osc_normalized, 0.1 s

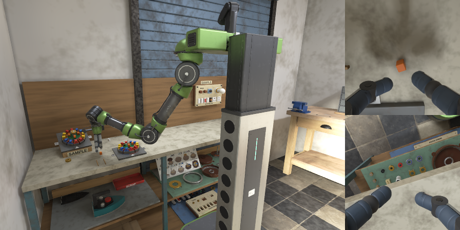R 267 -477 99, 0 0 -100, 24 97 0, 66, tips 0 -21 146, 12 104 128, -12 21 147. L 483 622 60, 0 -1 -100, 99 -13 0, 63, tips 0 19 145, 12 -104 128, -12 -18 146. Base. Camera -701 752 519, 85 -48 -23, -49 -87 -1

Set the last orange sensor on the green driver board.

[0.000, 0.000, 0.000, 0.000, 0.000, 0.000, -0.04, 0.000, 0.000, 0.000, 0.000, 0.000, 0.000, 0.000, 0.000, 0.000, 0.000, 0.000, 0.000, 0.000, 0.000, 0.000, 0.01, 0.000, 0.000, 0.000, 0.000, 0.000, 0.000, 0.000, 0.000, 0.000, 0.000, 0.000, 0.000]
